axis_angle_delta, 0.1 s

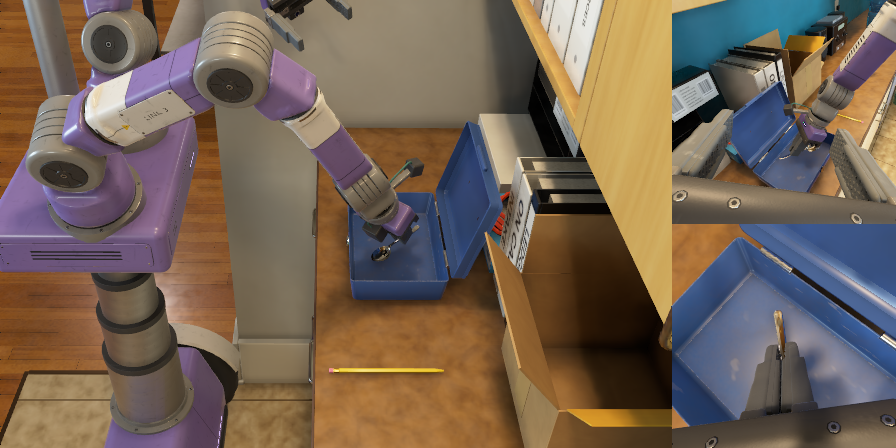R 551 -86 55, 37 43 -82, 76 -65 0, 6. L 405 88 374, 61 -74 -28, -79 -53 -32, 94. Camera 413 -1118 926, 1 77 -64, 100 -1 1

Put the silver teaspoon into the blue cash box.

right position: -0.1 -0.1 -2.1; gripper: 0.0
left position: 0.0 0.0 0.0
